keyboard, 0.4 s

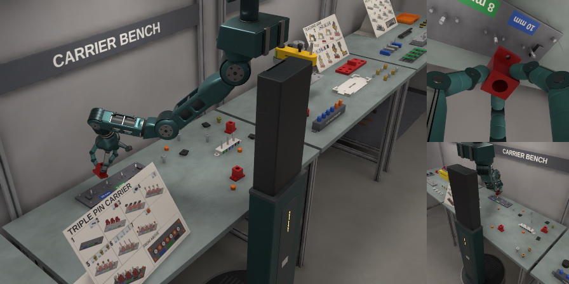R -464 1060 1569, -29 95 -6, -66 -25 -71, 31, tips 0 -21 152, 22 12 152, -21 12 152. Base. Camera 1174, -1 52 85, 100 1 0

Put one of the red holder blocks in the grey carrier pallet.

> d2 r2 s9 i8 q42 l11 x15 thumb 0 -1 0 middle 0 1 0
